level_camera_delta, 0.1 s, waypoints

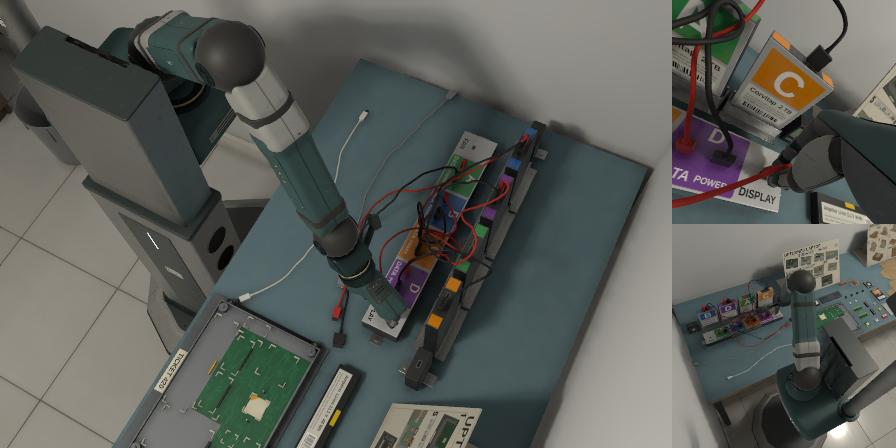R -7 1368 492, -4 100 4, 68 6 -73, 0, tips 13 36 126, 17 53 126, 6 44 67. Base. Camera 1431, -7 89 45, 100 7 0

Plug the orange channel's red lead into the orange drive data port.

R500501500500501500501t503511497i502490497m500500500 B500500499
